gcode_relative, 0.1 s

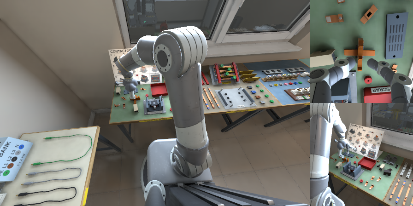R 529 285 74, 6 0 -100, 100 -1 6, 24, tips 0 -25 176, 30 125 157, 0 23 178, -30 124 157. Base. Head -3 56. Camera 11 153 703, 56 -3 -83, -6 -100 0

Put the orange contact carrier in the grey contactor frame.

G91 G1 X0.0 Y-0.5 Z-1.0 A0.0 B0.0 C0.0 S24.0
